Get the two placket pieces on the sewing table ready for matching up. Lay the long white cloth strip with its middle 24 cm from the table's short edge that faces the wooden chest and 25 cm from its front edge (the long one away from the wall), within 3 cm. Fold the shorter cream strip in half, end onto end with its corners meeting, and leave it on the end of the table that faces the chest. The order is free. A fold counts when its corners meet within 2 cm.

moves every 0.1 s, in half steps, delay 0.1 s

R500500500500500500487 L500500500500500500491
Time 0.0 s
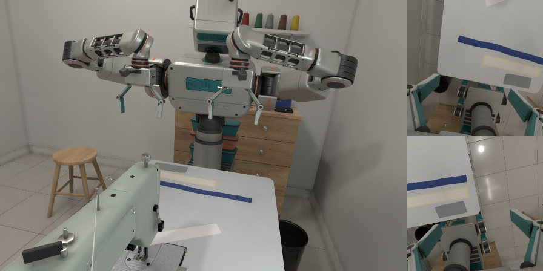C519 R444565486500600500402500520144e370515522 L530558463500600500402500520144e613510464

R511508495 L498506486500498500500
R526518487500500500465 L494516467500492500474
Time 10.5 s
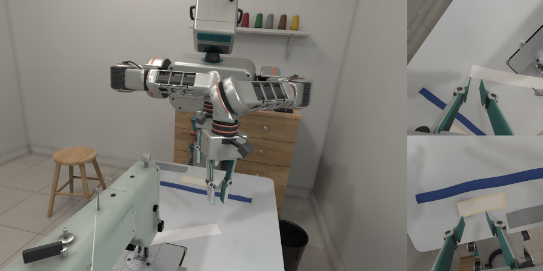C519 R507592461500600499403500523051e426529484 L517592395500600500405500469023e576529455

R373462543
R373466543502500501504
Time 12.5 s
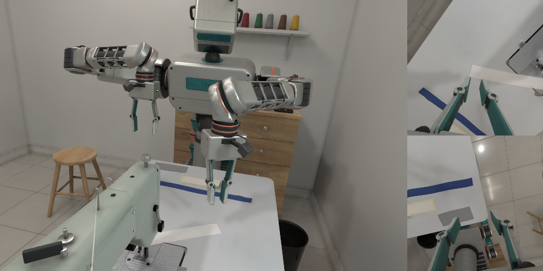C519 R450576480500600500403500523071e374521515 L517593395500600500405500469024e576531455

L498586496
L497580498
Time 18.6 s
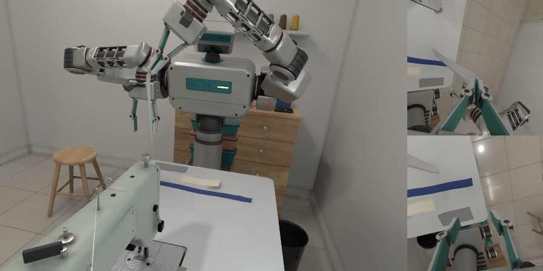C519 R450576479500600500403500523071e374521515 L461514438439579512423438515001e566506462

L368490532503500524500e413528513
L365502530503500524500
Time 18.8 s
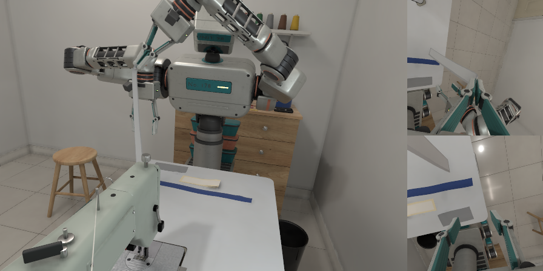C519 R450576479500600500403500523071e374521515 L450513441435574514427433514001e558508463

L368508528504500522500
L386524523503498519500
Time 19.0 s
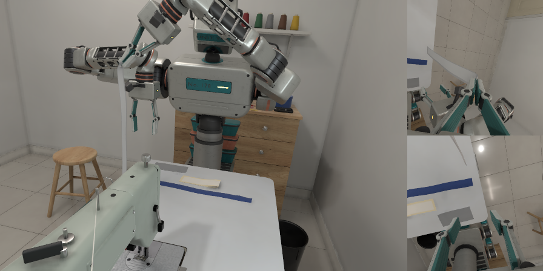C519 R450576479500600500403500523071e374521515 L439513443430570515431429514001e551510465

L410540517503498517500
L443560509
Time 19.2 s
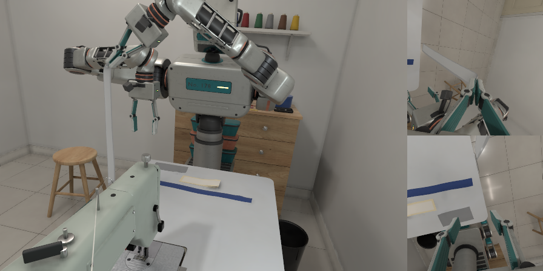C519 R450576480500600500403500523071e374521515 L431516445427567515434426513001e546513466

L472572502
L497576500
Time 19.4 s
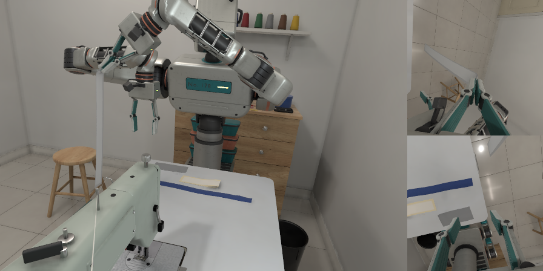C519 R450576479500600500403500523071e374521515 L427522446425565515436424512001e545518465

L519574497
L550566491500500497500
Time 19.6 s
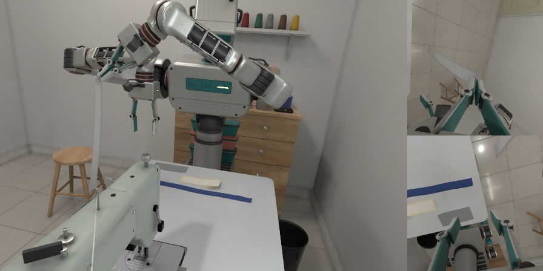C519 R450576479500600500403500523071e374521515 L428528446425565515437424512001e548523462

L579558482497500493500e572546467
L605546478498502489500
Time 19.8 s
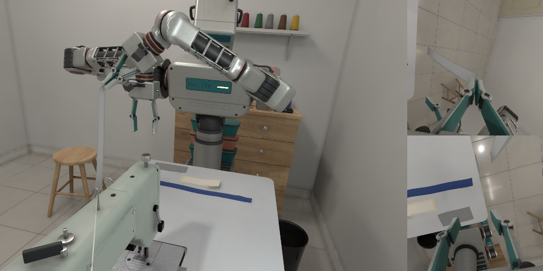C519 R450576479500600500403500523071e374521515 L433533444426565514436424513001e554527460

L621538477499502487500
L629536476498502486500
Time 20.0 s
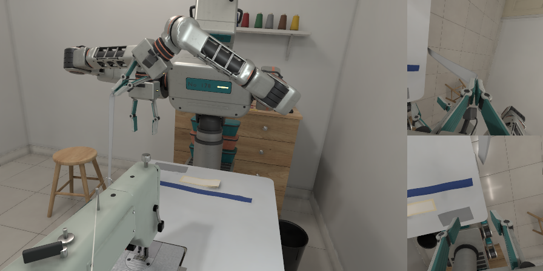C519 R450576479500600500403500523071e374521515 L443536443428568514434426513001e562529457

L633538474499500484500
L630546474499500484500
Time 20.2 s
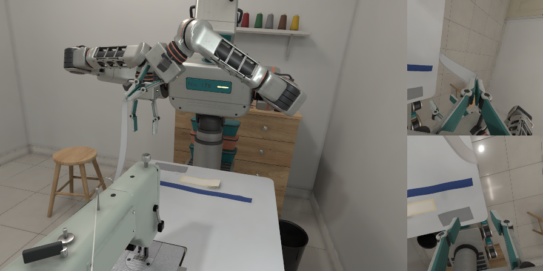C519 R450576479500600500403500523071e374521515 L454539440430570513431429514001e571531455

L625554475499502484500
L619566476498502482500
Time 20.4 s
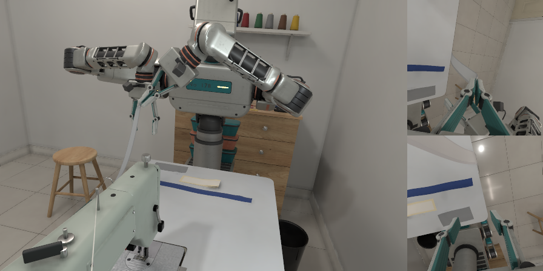C519 R450576479500600500403500523071e374521515 L464543438433573512428432514001e580532454

L614576477498502482500
L610584479497500481500e583526504
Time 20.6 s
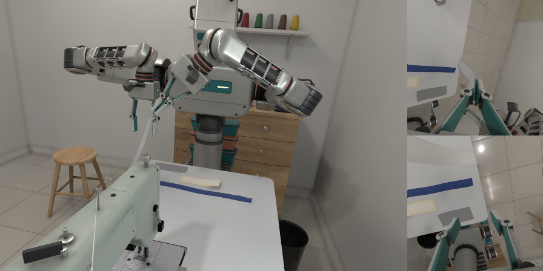C519 R450576479500600500403500523071e374521515 L474549436437576512425436515001e588534455

L604590480497500481500e576530507
L603590479497500481500
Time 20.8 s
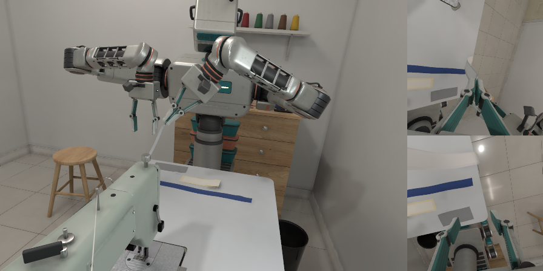C519 R450576479500600500403500523071e374521515 L483556435441580511422440516001e595537455

L603592479497500481500
L603592479497502481500
